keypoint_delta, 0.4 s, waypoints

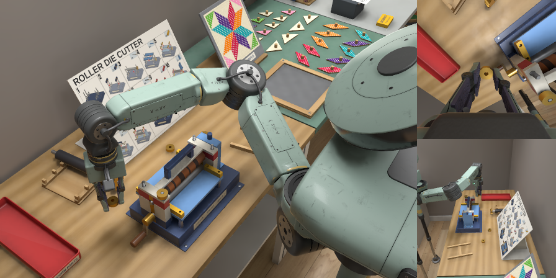R -226 876 722, 0 100 0, 96 0 28, 25. Base. Camera 1022, 0 68 73, 100 -1 0

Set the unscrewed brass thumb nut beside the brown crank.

R484574492507500535489501465 B500500500
